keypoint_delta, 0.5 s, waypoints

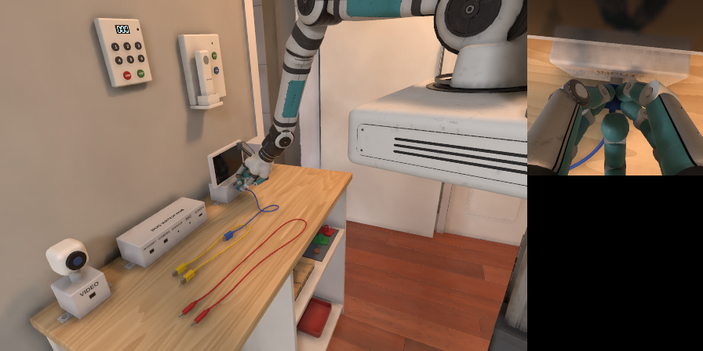R -112 463 997, -59 78 20, 80 53 28, 17, tips 0 -14 147, 14 -5 147, 8 12 148, 13 -17 94, -14 -10 150. Base. Camera 512, -3 39 92, 100 9 0

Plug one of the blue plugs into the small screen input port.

R494498504511508504488492495t500500500i500500500m491489493r500500500l513509492 B500500500
